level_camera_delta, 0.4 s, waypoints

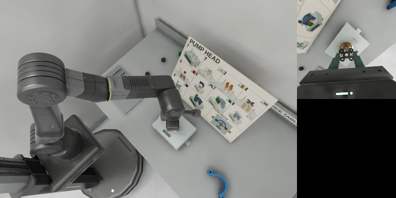R -15 807 221, 0 100 0, -2 0 -100, 41. Camera 941, -14 91 38, 99 15 0

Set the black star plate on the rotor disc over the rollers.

R501508500500501500496
